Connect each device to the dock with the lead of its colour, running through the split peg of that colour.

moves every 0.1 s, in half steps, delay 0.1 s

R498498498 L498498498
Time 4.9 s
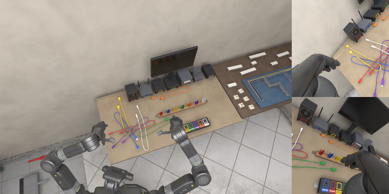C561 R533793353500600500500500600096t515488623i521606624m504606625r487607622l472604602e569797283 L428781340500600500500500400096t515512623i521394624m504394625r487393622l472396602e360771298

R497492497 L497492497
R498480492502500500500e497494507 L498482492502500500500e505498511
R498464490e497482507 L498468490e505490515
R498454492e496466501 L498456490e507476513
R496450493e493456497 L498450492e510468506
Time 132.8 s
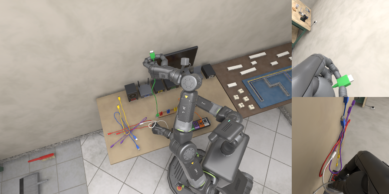C561 R506848382482545587402500480000t516539626i517553626m506545563r490543556l478542551e566797413 L502666394472514595595493529008t519470607i518439609m507455563r490457556l478458551e535715302

hold
hold
hold
hold
hold
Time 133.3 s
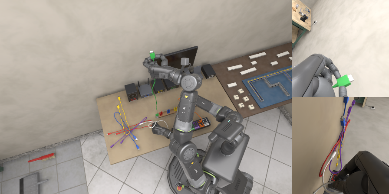C561 R506848382482545587402500480000t516539626i517553626m506545563r490543556l478542551e566797413 L502666394472514595595493529008t519470607i518439609m507455563r490457556l478458551e535715302

hold
hold
hold
hold
hold
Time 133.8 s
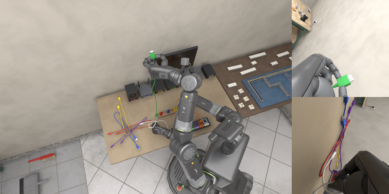C561 R506848382482545587402500480000t516539626i517553626m506545563r490543556l478542551e566797413 L502666394472514595595493529008t519470607i518439609m507455563r490457556l478458551e535715302

hold
hold
hold
hold
hold
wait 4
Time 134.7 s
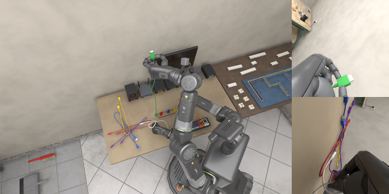C561 R506848382482545587402500480000t516539626i517553626m506545563r490543556l478542551e566797413 L502666394472514595595493529008t519470607i518439609m507455563r490457556l478458551e535715302

hold
hold
R477494487500494500500
R451490472500486500500
R430488462500480500500e474482473
R424490459500478500500e473482471
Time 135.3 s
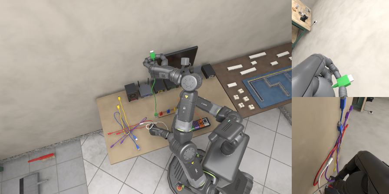C561 R499847378476545586404500474000t516539626i517553626m506545563r490543556l478542551e564796411 L502666394472514595595493529008t519470607i518439609m507455563r490457556l478458551e535715302

R419492456500478500500e475486469
R421494458500478500500e477492468
R421496458500476500500e479494468
R419498458500476500500e478498466
R419500458498476500500e480500464
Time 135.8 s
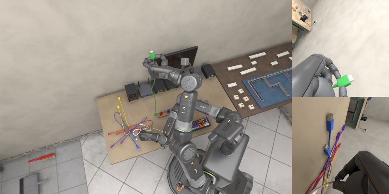C561 R477846367460545580411501455000t516539626i517553626m506545563r490543556l478542551e557793402 L502666393472514595596493529008t519470607i518439609m507455563r490457556l478458551e535715302

R419504456498476500500e484518465
R419506458500476502500e492544465 Lt499489494i503513492
R424510459500478502500e496562462
R433508466498480502500e500558461
R447508473500484500500e501546465
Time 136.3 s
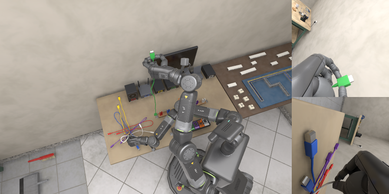C561 R455848356445545570421501438000t516539626i517553626m506545563r490543556l478542551e553800392 L502666393472514595595493529008t518470607i519439609m507455563r490457556l478458551e535715302

R470504486500490500500e502528479
Re501512496
hold
hold
hold
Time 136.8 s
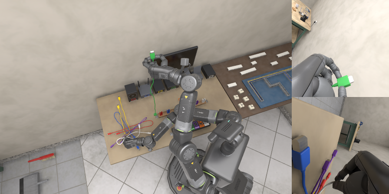C561 R449849354441546567425501434000t516539626i517553626m506545563r490543556l478542551e553806387 L502666393472514595595493529008t518470607i519439609m507455563r490457556l478458551e535715302

hold
hold
hold
hold
hold
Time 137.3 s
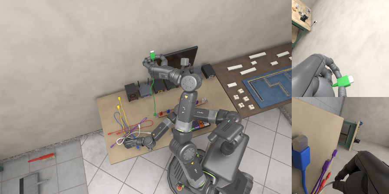C561 R449849354441546567425500434000t516539626i517553626m506545563r490543556l478542551e553806387 L502666393472514595595493529008t518470607i519439609m507455563r490457556l478458551e535715302

R502504500
R502508500t500519492i502484493m500500501r500499501l500500501e505516495
R502506498t499500498i499502499m500499506r500499502
Rt499482499i498520500m500499509r500497506l501498505
R502498500t500477499i499524499m500499509r500498506l501497507
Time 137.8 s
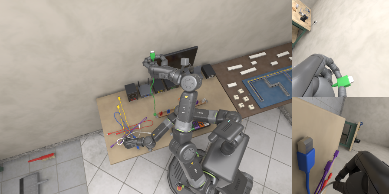C561 R449851354441546567425501434000t515538625i516554626m506544566r490542557l478542552e553808386 L502666393472514595596493529008t517470607i519439609m507455563r490457556l478458551e535715301

R505498497t500477499i499523499
R518496482t500489499i500510499l500499504e506516501
R535492462t500497500m500500501r500500502e512530497 Lt501489495
R548490450m500500501r500500502e513536493
R553486445i500499500r500500502
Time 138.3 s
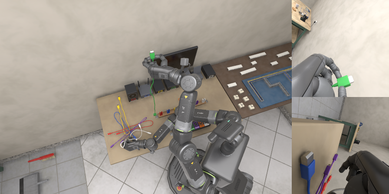C561 R454850348441546567425500434031t515515624i515578625m506543574r490540564l478539559e555812386 L502666393472514595595493529008t518470607i519439609m507455563r490457556l478458551e535715302

R558482446t500501500r500500502
R561472452500504500500
R567446477498512500500
R570418503498518498500e494472520
R572404521497522497500e490456527
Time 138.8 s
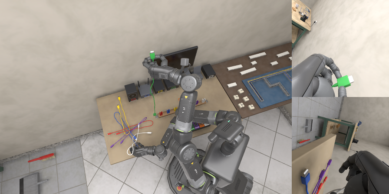C561 R470841338444546569422499437029t515516624i515577625m506543574r490540566l478539559e556816386 L502666393472514595595493529008t518470607i519439609m507455563r490457556l478458551e535715302

R570402530497524497500e491454524
R572408537496524499500e490438531
R574412547496524499500e490410539
R576420557497524497500e498414546 Lt502489495
R576426565497524497500e510442545
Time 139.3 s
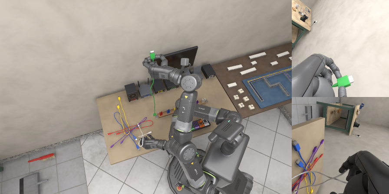C561 R490817348460550577411499454029t515516624i515577625m506543574r490540566l478539559e554800394 L502666393472514595596493529008t518470607i519439609m507455563r490457556l478458551e535715301

R575438570497522497500e520468545
R571444572497522497500e525460548
R558456561498518498500e522444546
R543466546500514498500e518438537
R522480524e513458522
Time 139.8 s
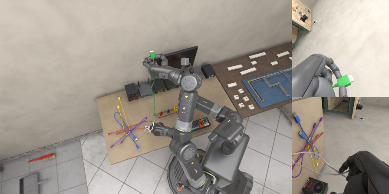C561 R508804364474553581405499470029t515516624i515577625m506543574r490540566l478539559e559787407 L502666394472514595595493529008t519470607i519439609m507455563r490457556l478458551e535715301

R508490507
R502498498500502500500
hold
hold
hold
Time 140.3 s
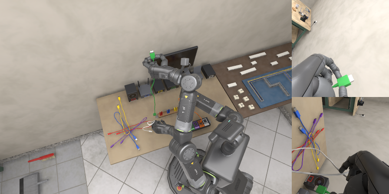C561 R509802367477553582404500472029t515516624i515577625m506543574r490540566l478539559e561782409 L502666393472514595595493529008t519470607i519439609m507455563r490457556l478458551e535714301

hold
hold
hold
hold
hold
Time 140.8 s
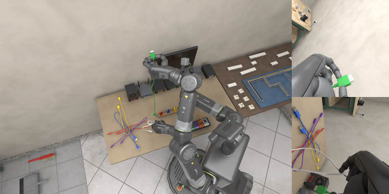C561 R509802367477553582404500472029t515516624i515577625m506543574r490540566l478539559e561782409 L502666393472514595596493529008t519470607i519439609m507455563r490457556l478458551e535714301

R480514494491500498500e500490502
R459530491481502496500e497480497
R442540488474504495500e497490497
R435546486470504494500e494516491
R433550486470504494500e494536489
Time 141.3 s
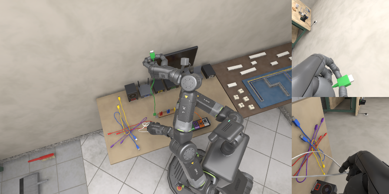C561 R500810365480564574403499475029t515516624i515577625m506543574r490540566l478539559e560780409 L502665394472514595596493529008t519470607i519439609m507455563r490457556l478458551e535715302

R433554486468504495500e494544489
R436550487468504495500
R438552489468504495500
R443550490470504494500
R445552492470504494500
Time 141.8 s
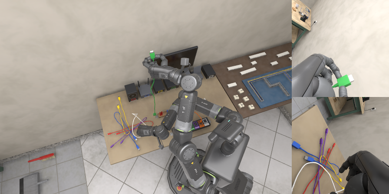C561 R483825361488584553402499480029t515516624i515577625m506543574r490540566l478539559e558790405 L502666393472514595595493529008t519470607i519439609m507455563r490457556l478458551e535715301

R445552492468504495500
R445554494468504495500
R448552495468504495500
R450552495468504495500
R450552495468504495500e490520472
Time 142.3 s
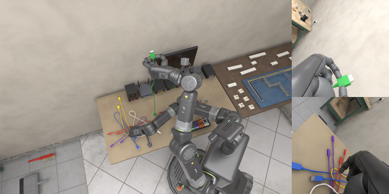C561 R468840359495596527401500484029t515516624i515577625m506543574r490540566l478539559e556800399 L502666393472514595595493529008t519470607i519439609m507455563r490457556l478458551e535715301

R452548494471504496500e486502474
R466506493479502498500e486476485
R484462491489500498500e489454496
R496432493e491438506
R505426493498500500500e494430511
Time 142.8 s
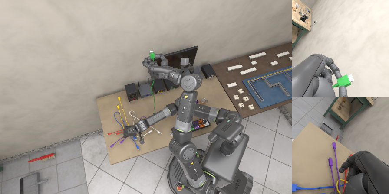C561 R459842356499600509401500486029t515516624i515577625m506543574r490540566l478539559e553797394 L502666393472514595595493529008t519470607i519439609m507455563r490457556l478458551e535715301

R505420495e495430507
R503422495e496444501
R503430493e497452497
R503440493e499450496
R503462497e500464498
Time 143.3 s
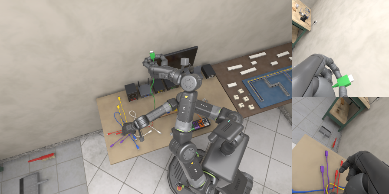C561 R460823355499600508401500486029t515516624i515577625m506543574r490540566l478539559e552781395 L502666393472514595596493529008t519470607i519439609m507455563r490457556l478458551e535715302

R504484499
hold
hold
hold
hold
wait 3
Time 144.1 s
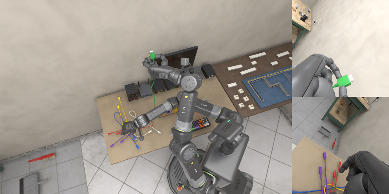C561 R460820355499600508401500486029t515516624i515577625m506543574r490540566l478539559e552776395 L502666393472514595596493529008t519470607i519439609m507455563r490457556l478458551e535715302

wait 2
R524488497511498502500
R550478495524498505500
R575468496537496508500
R592464500543494509500
R599462505549492510500
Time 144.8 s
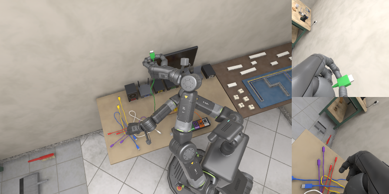C561 R471815355494596527401499484029t515516624i515577625m506543574r490540566l478539559e555771399 L502666393472514595596493529008t519470607i519439609m507455563r490457556l478458551e535715302

R600466509551492509500e526436517
R598468515551492509500e524436507
R595470522549494510500e523442503
R592476527549494510500e524448505
R587478532547494508500e523452501
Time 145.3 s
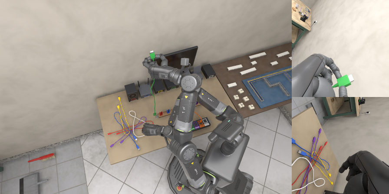C561 R496806360482573565403498476029t515516624i515577625m506543574r490540566l478539559e562755404 L502666393472514595595493529008t519470607i519439609m507455563r490457556l478458551e535715302

R570482528540496506500 Lt501489494i501512493
R549488520529496504500
R527492510517498502500
hold
hold
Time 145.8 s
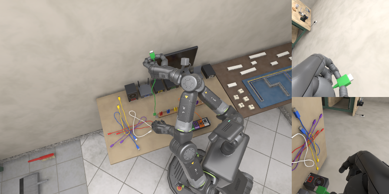C561 R510802367476553582404500472029t515516624i515577625m506543574r490540566l478539559e566747404 L502666393472514595596493529008t520470607i518439609m507455563r490457556l478458551e535715302

hold
hold
hold
R501498496
hold
hold
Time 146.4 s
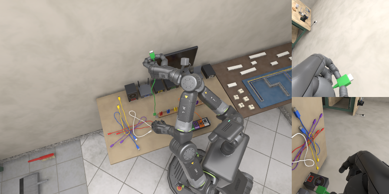C561 R509802366477553582404500472029t515516624i515577625m506543574r490540566l478539559e566747404 L502666394472514595595493529008t520470607i518439609m507455563r490457556l478458551e535715302

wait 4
R502498498
hold
R501504504t500504500i500497500
R497520523502504502500t500505500i500496500
R492534547505508503500
R488542566505510503500t500504500i500496500 Lt499488494
R487542572505508503500t500503500
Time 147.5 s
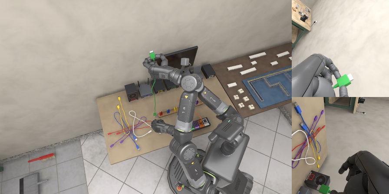C561 R508806371478551583403500475023t515520624i515574625m506543574r490540566l478539559e566749406 L502666393472514595595493529008t520470607i518439609m507455563r490457556l478458551e535715302

R489526562t500501500i500499500e521510530
R491510545t500507499i500494499m500500499r500500499l501500499
R497500523500502500500t500501500i500499500m500500501r500500501l501500500
Rt500505499i500496500m500500499r500500499
Rt500497501i500502501m500500501r500500501
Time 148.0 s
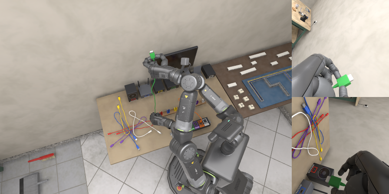C561 R506813386481549585402499479015t515526624i516569624m506543574r490540566l479539559e570752413 L502666394472514595596493529008t520470607i518439609m507455563r490457556l478458551e535715302

hold
hold
Rt500499500
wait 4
Lt499489494
hold
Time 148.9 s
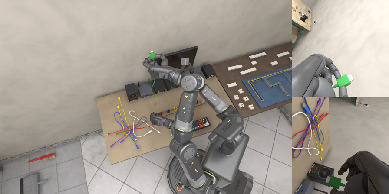C561 R506813386482549585402499479019t515523625i516571625m506543575r490540566l479539559e570753413 L502666394472514595595493529008t519470607i518439609m507455563r490457556l478458551e535715302

hold
hold
hold
hold
hold
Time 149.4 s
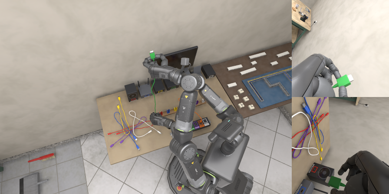C561 R506813386482549585402499479019t515523625i516571625m506543575r490540566l479539559e570753413 L502666394472514595596493529008t519470607i518439609m507455563r490457556l478458551e535715302

hold
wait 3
R502498500502498500500t500506500i500495500
R504498499502498502500
R504498499i500495500
Rt500505500i500495500
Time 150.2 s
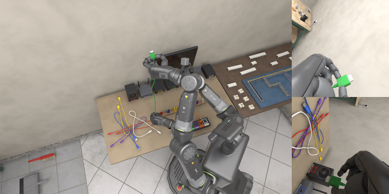C561 R506813386480548585402499478012t515528625i516567626m506543575r490540566l479539559e570752413 L502666394472514595596493529008t519470607i518439609m507455563r490457556l478458551e535715302

Rt500504500i500495500
Rt500504500i500495500
Rt500503499i500496499r500500499
Rt500508497i501492497m500500498r500500498l500501499
Rt501514495i502487495m500500497r500500497l500500497
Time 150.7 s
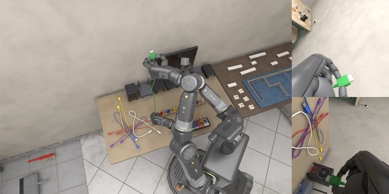C561 R506813386481548585402499478008t515530625i515563626m506543575r490540566l479539559e570753413 L502666394472514595595493529008t519470607i518439609m507455563r490457556l478458551e535715302

Rt501515495i502486495m500500497r500500497 Lt499489493
Ri502487496m500500497r500500497l501500497
Rm500500497r500500497
Rm500500497r500500497l501501498
Rm500500497r500500497l500500498
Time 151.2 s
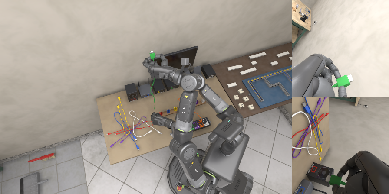C561 R506813386481548585402499478006t515532624i516563625m507544570r490540561l479539555e570753413 L502666394472514595595493529008t518470607i518438609m507455563r490457556l478458551e535715302

hold
Rm500500497r500501497l500500498 B495496494
B487488485
Rm500500497l500501498 B478479474
B469471464
Rm500501498r499501499l500501499 B461465455
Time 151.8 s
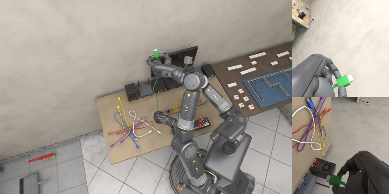C561 R514813390484548586402499482006t515532624i516563625m507544565r491541558l479540552e581752415 L509666398476514596597492525008t518470607i518438609m507455563r490457556l478458551e541715305

B455460449
B452458446
Rm500501499r500501499l500501499 B450457444
B451458445
B454460447
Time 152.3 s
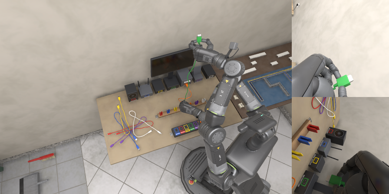C561 R564813410500548587400499501007t515532624i516563625m507545563r490542557l478541551e633752421 L562665418495514599600493506008t518470607i518438609m507455563r490457556l478458551e573715321

B460464453
B466470460
B473476469
B482484479
B492493491
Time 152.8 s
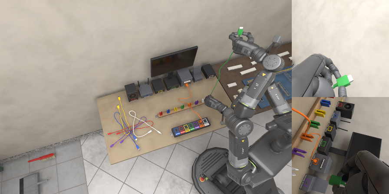C561 R609813418514548586402498517007t515532624i516563625m507545563r490542556l478542550e678753418 L609665427511514598599493490008t518470607i518438609m507455563r490457556l478458551e603715329

hold
hold
hold
hold
hold
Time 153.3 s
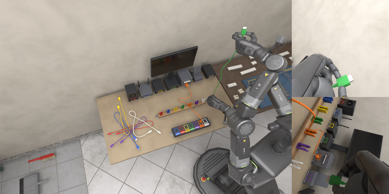C561 R612813418516548586402499519007t515532624i516563625m507545563r490542556l478542550e682753418 L610666427512514598599492489008t518470607i518438609m507455563r490457556l478458551e606715330

hold
hold
hold
hold
hold
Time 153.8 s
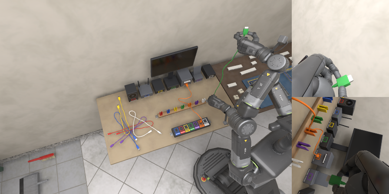C561 R613813418516548586402499519007t515532624i516563625m507545563r490542556l478542550e682753418 L612666427512514598599493489008t518470607i518438609m507455563r490457556l478458551e606715330

hold
R490502484500496500500t502516495i502484494r500501500 L482510502t499488494i503514493
R477506468500490500500t503520493i503479492 L459526511500502502500i503514492e450512497
R461512453498484500500t503521493 L431546521498502502500i503515492e430522497
R451516445498480500500t503522492i504479492 L418554526498502502500t501488494e422530501
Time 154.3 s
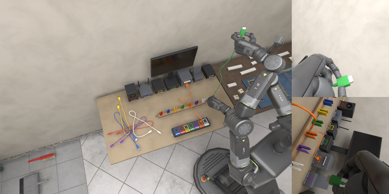C561 R611814416513549586401499516007t515532624i515562625m507545563r490543556l478542550e680753417 L609668429513514598599494488008t517469607i519438609m507455563r490457556l478458551e601716330

R448518440498478500500 L412558530498502502500e423538503
R450518439498478500500 L414560529499504504500e427542502
R451518437498476500500 L415562531499504504500e431546501
R452518439498476500500 L417562531498504502500e441544503
R449518437498476500500 L415562531498502502500e449542503
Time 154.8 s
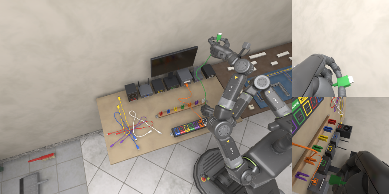C561 R596819401496550586400499496006t516532624i517562625m507545563r490543556l478542550e669757412 L586685437515516598599496486008t517469607i521439609m507455563r490457556l478458551e582726330

R449520437496478501500 L413564531499502504500
R450518439496478501500e469544488 L415560531499504504500
R452522441498478500500e475564497 L417562531
R458536450498480500500e480584500 L428566528498502502500t502488494i500514492
R469550462498484502500e486596501 L445570522499502504500
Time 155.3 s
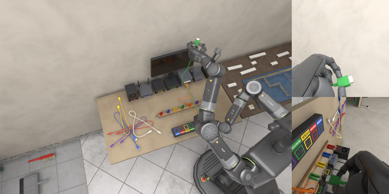C561 R581825384479552583403499476006t516532624i517562625m507545563r490543556l478542550e659766408 L562702446517518597599498483008t517469607i521439609m507455563r490457556l478458551e570738331

R480564474498490502500e495604503 L466568514
R491568486500494502500e504604501 L487560507
R499562494e513590501 L500546500
R504552499e514572499 L504536499
R504530499e510542500 L504522499
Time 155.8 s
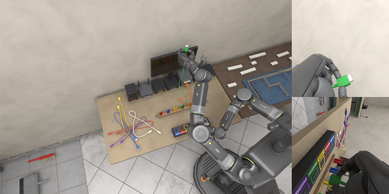C561 R576841378472553580405498468006t516532624i517562625m507545563r490543556l478542550e658792407 L553719450518518597598500482008t518470607i518439609m507455563r490457556l478458551e562747330

hold
hold
hold
hold
R504498501
L509496502
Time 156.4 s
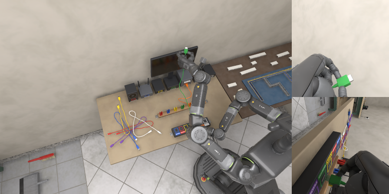C561 R576845378472553580405498468006t516532624i517562625m507545563r490543556l478542550e659797407 L553722450518518597598500482008t518470607i518439609m507455563r490457556l478458551e561749329

R505496503
hold
Rt504521493
L504498499
hold
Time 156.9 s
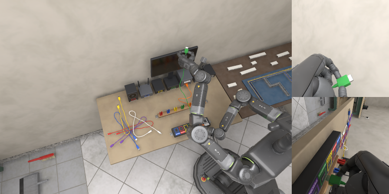C561 R576845379472553580405498468007t516532624i517562625m507545563r490543556l478542550e659797408 L554722450518518597598500482008t518470607i518439609m507455563r490457556l478458551e561749330

hold
hold
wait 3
R503504497506500499500e499510496
R503508497510500500500e496520491
R502510498508500500500e501524494
